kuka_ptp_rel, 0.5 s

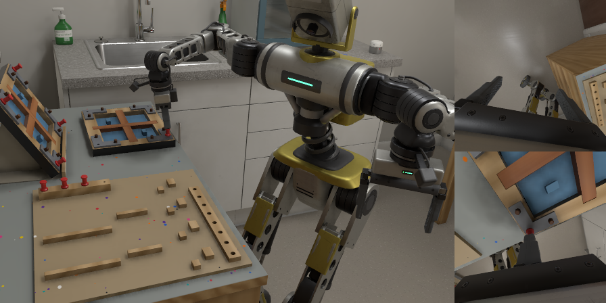R joints 92 124 -100 131 -91 90 48, 163 -443 75, -11 9 -99, -65 -76 0, 0. L joints 94 85 -76 120 -80 106 -119, 330 370 204, 0 0 -100, 42 -91 0, 110. Torso joints 369. Base. Camera 1069 597 671, -68 -58 -45, -67 74 6

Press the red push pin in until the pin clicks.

R: PTP_REL {A1 0.59, A2 -0.10, A3 -5.39, A4 -1.19, A5 -3.17, A6 -3.52, A7 -0.89}
R: GRIP(0.3)
L: PTP_REL {A1 -0.46, A2 -0.62, A3 0.69, A4 0.06, A5 0.01, A6 0.36, A7 0.68}
